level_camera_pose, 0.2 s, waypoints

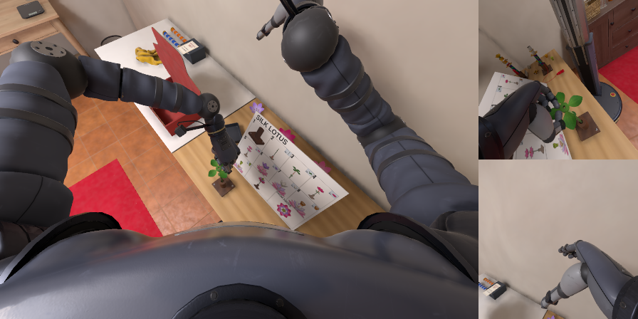R 87 225 458, -33 62 71, 64 -41 65, 96, tips 15 -12 123, 21 106 124, 4 106 125, -13 107 122, -28 104 102. L -61 591 235, -10 99 -12, -61 3 79, 0, tips 18 -36 106, 18 -56 108, 6 -43 67, -10 -41 59, -22 -40 54. Base. Head 0 66. Camera 805, 0 91 41, 100 0 0
R522556364467562571564459565096t500500500i500500500m500500500r500500500l500500500 L485648309490599488439503579000t500500500i500500500m500500500r500500500l500500500 B500500500 E500500

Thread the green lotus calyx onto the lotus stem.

R522556364466562570564460566096 L485649309489599488440503580000t500498499i500504498r499500501 E501500
